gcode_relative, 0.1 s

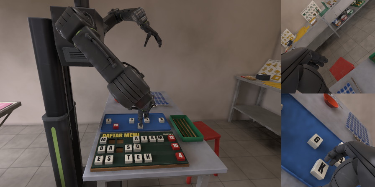R 337 -50 51, -1 0 -100, 5 100 0, 52, tips 12 7 105, 20 71 106, 5 71 106, -8 34 55, -18 33 50. L 429 202 470, 0 0 -100, -100 0 0, 81, tips 13 10 103, 18 -89 104, 3 -90 105, -11 -90 102, -24 -88 86. Base. Camera 241 -796 482, 11 94 -32, 99 -11 3

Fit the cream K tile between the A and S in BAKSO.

T1 G91 G1 X-0.1 Y1.8 Z-0.3 A0.0 B0.0 C0.0 S51.8
T2 G91 G1 X-0.1 Y0.4 Z0.0
